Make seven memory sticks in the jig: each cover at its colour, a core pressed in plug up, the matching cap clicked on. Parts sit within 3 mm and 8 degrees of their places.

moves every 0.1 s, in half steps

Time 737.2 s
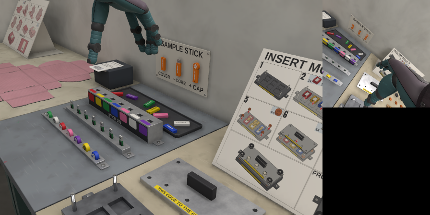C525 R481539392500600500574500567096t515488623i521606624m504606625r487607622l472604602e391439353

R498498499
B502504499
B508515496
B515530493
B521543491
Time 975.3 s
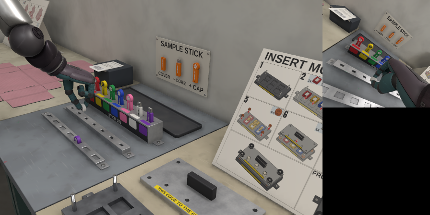C525 R447593454504600503582495557000t515537624i516556625m506544565r491541558l479540552e376469445

R626454477e605466442
R626456477m500501498r499501499e601470438
R627458475e598478435
R628462476502500501500e595486436
R630468475t502511496r500502499l500501500e592496439
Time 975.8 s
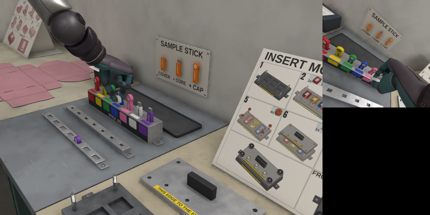C525 R473585450503600503582495557000t515537624i516556625m507545563r490541557l478541551e398463432

R609478478
R574490483
R536498491
hold
hold
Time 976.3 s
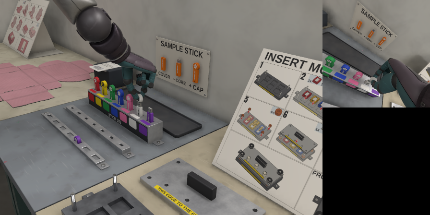C525 R485583448503600503582495557000t516537624i516556625m507545563r490543556l478542551e408464426

hold
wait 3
R498502499498496499500
R498504499
R498506499500496497500
R498506499
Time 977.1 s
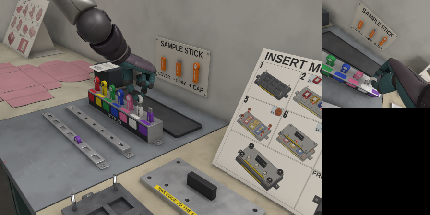C525 R485584448504600503581495559000t516537624i516556625m507545563r490543556l478542551e408465427

R498508499
R498508499
hold
hold
R500500497
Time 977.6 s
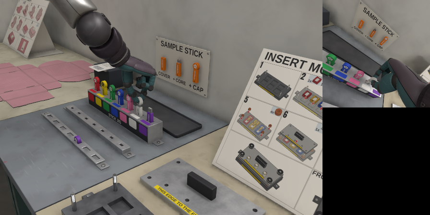C525 R485585448505600503581494559000t516537624i516556625m507545563r490543556l478542551e408466428

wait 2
R500508497t502518494i503482493m500500501r500500501
R498518499t504528488i505473486
R498526499t504529487i505471485
R498526499m500500499r500500499
hold
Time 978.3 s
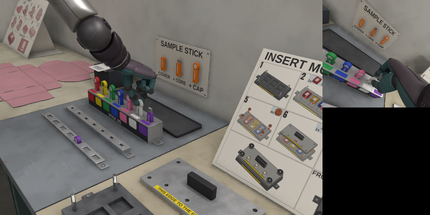C525 R485588448505600504581494559000t515538624i517556625m507545564r490543557l478542551e409468430

R497516495
R498498496499502502500
R498482496
R500480497
Rt503529486
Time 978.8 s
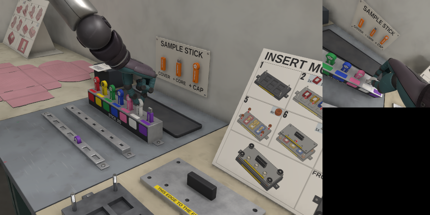C525 R485586448504600503581495558000t515538624i517556625m507545563r490543556l478542551e409467428

hold
hold
hold
hold
R500506497
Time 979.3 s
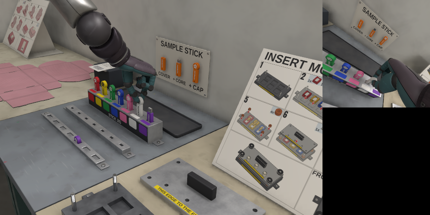C525 R485585448504600503581495558000t514538624i517556625m507545563r490543556l478542551e409466427

R498514499t504522491i504478490
R498516499t501508497i501492497
R498512499t500499500i500501500
Rt500497500i501503500
Rt500495500i500505500
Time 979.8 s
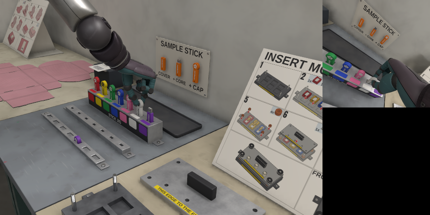C525 R485587448505600503581494558001t514536624i516558625m507545563r490543556l478542551e409467429

Rt500494500i499506500m500498503r500499502l501498503
Rm500499503r500498506l500499503
Ri499502500m500499507r500499504l501498505
Rm500500504l500499503
Rr500500502
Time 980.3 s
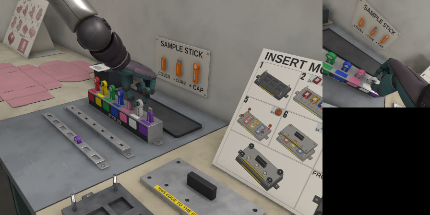C525 R485588448504600503581495558009t514530624i515564625m507544569r490541561l479540556e409468429

R500488497t501500501m500500502l500500502
R500472497r500500502
R486452491m500500502r500500502
R464436484m500500502r500500502l500500502e459444461
R436448471m499500502r500500502e446446471
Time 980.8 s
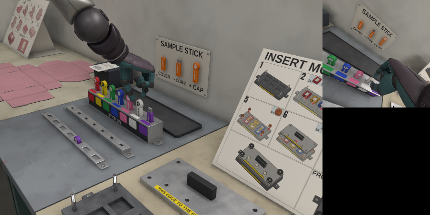C525 R484582447505600503581495558009t515530625i515564625m507543571r490541564l478540558e407462425

R413482461m499500502e443466497
R398524454500500503500m500500502r500499501l501499501e453494526
R395554455m500500502r500499501
R398568454l501500500
R400574454
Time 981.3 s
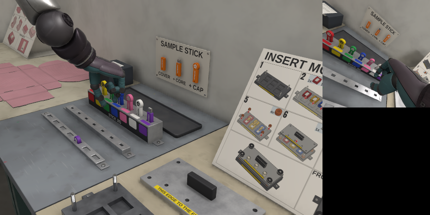C525 R464585439503600503581495558008t515530625i515564625m506543574r490540566l479539560e397460429

R403578454
R406582454e496582580
R424570460498502499500e497578570
R448548472
R472524484
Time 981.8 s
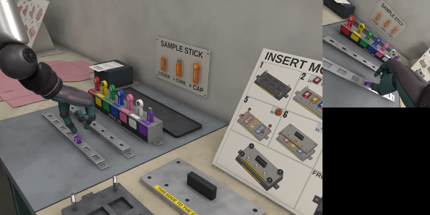C525 R446600431504600503582495558008t515530625i515564625m506543574r490540566l479539560e396474444

R488510493
hold
hold
hold
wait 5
R500512497
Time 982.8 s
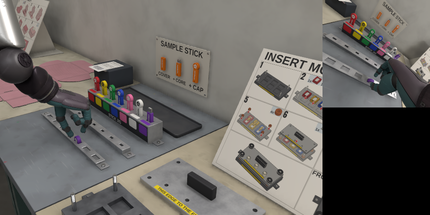C525 R445602430504600503582495557008t515530625i515564625m506543574r490540566l479539560e396476445

R500524497t500506500i500495500
R500528497
R500522497t500506500i501495500
Rt500506500i501494500
Rt500506499
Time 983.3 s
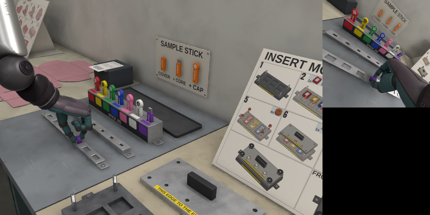C525 R445606430504600503582495557000t515536625i516559626m506543574r490540566l479539560e398481447

Rt500503499i500497499
Rt501507497i501493497m500500498r500500499l500500499
Rt501511495i502489495m500500497r500500497l500500497
Rt501512496m500500497
R500494497t501512496i502489496m500500497r500500497l501500497
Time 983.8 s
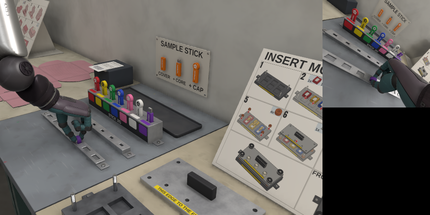C525 R445606430504600503582495557000t515537624i516557625m506543572r490540563l479539557e398481447

R500482497m500500497r500500497l501501498
R517466501m500500497l501501498
R549448507m500500497r500500497l500500498
R581440512e513438446
R602438514m500500497r500501497l500500498e523442441
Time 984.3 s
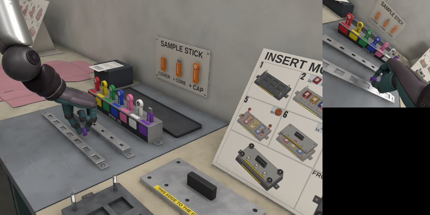C525 R451599431504600503582495557000t515538624i517557625m506544567r490540559l479540554e398473441

R609442515e528452440
R612444515t502512496m500500497l500501498e534462440
R614446516e537470442
R614448516m500501498r499501499e542478446
R615452517501500498500e545488452
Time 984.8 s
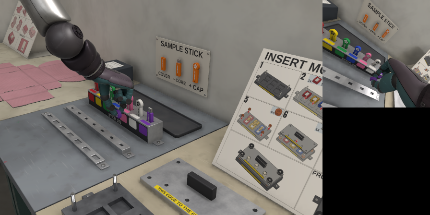C525 R474588435504600503582496558000t515538624i517557625m506544564r490541557l479541552e405465429

R617458516m500501499r500501499l500501499e549500460
R599470515e544510472
R568486509
R533496504r500501499
R512500502
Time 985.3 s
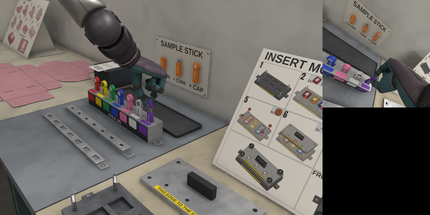C525 R492583438504600503582495557000t515538624i517557625m506545563r490542556l478542551e413466424

hold
hold
hold
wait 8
R498502499499500502500
R500504500
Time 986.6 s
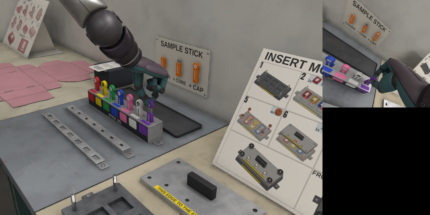C525 R493583438504600503582495557000t515538624i517557625m506545563r490543556l478542551e413466424

R500506500
R500506500
R498508499
R498508499
hold
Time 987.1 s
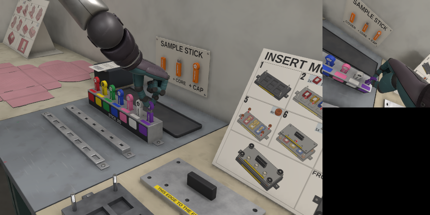C525 R493585439503600502582496557000t515538624i517557625m506545563r490543556l478542551e414467424

Rt503512496
hold
hold
hold
hold
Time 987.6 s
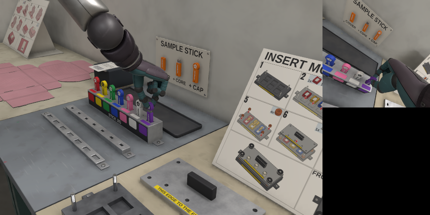C525 R493585439503600503582496557000t516538624i517557625m506545563r490543556l478542551e414467425

R498510499t502519493i502482493m500500501r499500501l500500501
R498518499t504529487i505473487
R497526497t504530486i506472486
R498526496i506471485m500500499r500500499l501500500
hold
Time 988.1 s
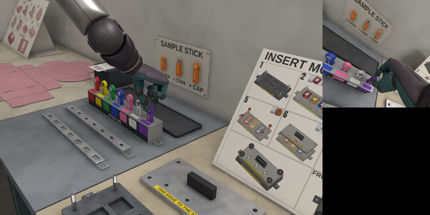C525 R493588439504600503582495558000t516539624i516557625m506545564r489543557l478542552e415469426

R497516497
R497498497
R498482499t503529486r500501500
R498480499
hold
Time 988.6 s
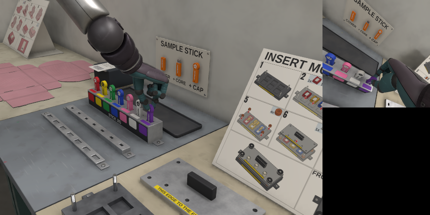C525 R493586439503600502582496558000t516539624i516557625m506545563r490543556l478542551e415468425

hold
hold
hold
R498506499
R498512499t502523490i504478490
R498514499t501508497i502492497
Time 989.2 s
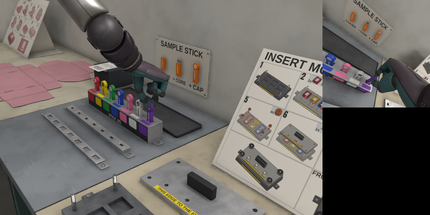C525 R493586439503600502582496557000t515539624i516557625m506545563r490543556l478542551e415468424

R498510499t500499500i499501500
R498506499t500497500i499503500
R498502499t500495500i499504500
Rt500493500i499506500m500499505r500498503l500499501
Rt500494500i499504500m500499504r500499503l501498505
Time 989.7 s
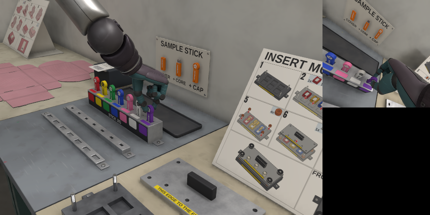C525 R493588439503600502582496558005t515533624i516562625m506545564r490543557l478542552e415469425

Ri500501500m500499508r500498506l500499504
Rt500499500m500500505l500499503
R500490497i500499500l500500502
R500472497m500500502r500500502
R489452485499500502500m500500502r500500502l500500502
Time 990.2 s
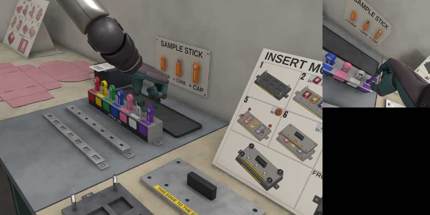C525 R493586439503600502582496557009t515530624i515564625m507544571r490541563l478540557e415468424

R468434466499496502500m500500502r500500502e460446467
R446432443497494503500t500488500i500512500m500500502r500500502l500500502
R429440423497492503500t500476500i500524500
R419452415496490505500t500476500i500524500
R416462410498490506500l501499501
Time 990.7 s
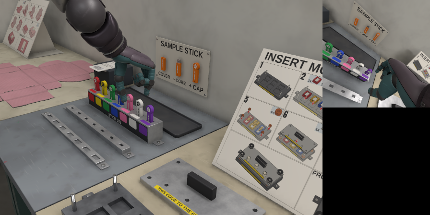C525 R483574427502600501579498561039t515510625i515584626m507543574r490541566l478540559e406456415

R427472422499492504500t500494500
R448484444
R471492469
R489498488499498502500
hold
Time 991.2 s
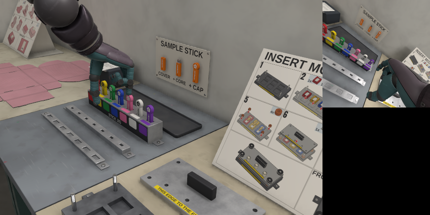C525 R472570417500600500577500564047t515504625i515589626m507543574r490541566l479539560e400450409

hold
hold
hold
R498498499
hold
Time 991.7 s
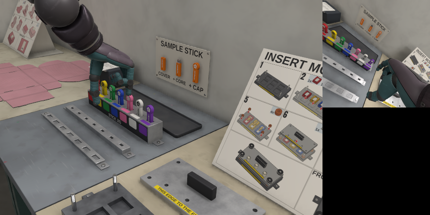C525 R472571417500600500577500564047t515504625i515590626m507543574r490541566l479539560e401450409

hold
hold
hold
hold
hold
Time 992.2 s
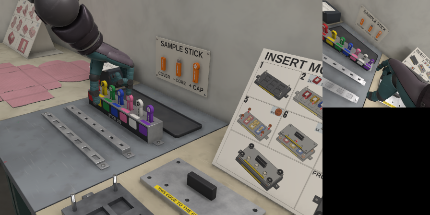C525 R472570417500600500577500564047t515504625i515590626m507543574r490541566l479539560e400450409

done
